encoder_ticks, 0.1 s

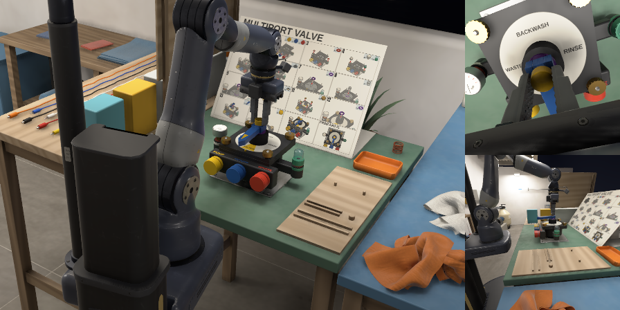R joints 11 24 84 0 72 3, 480 -84 174, 0 0 -100, -25 -97 0, 24. Torso joints 479. Base. Camera -966 -470 870, 84 27 -48, 32 -95 4
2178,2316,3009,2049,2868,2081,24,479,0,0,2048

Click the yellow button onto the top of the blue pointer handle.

2178,2316,3009,2049,2867,2081,17,479,0,0,2048
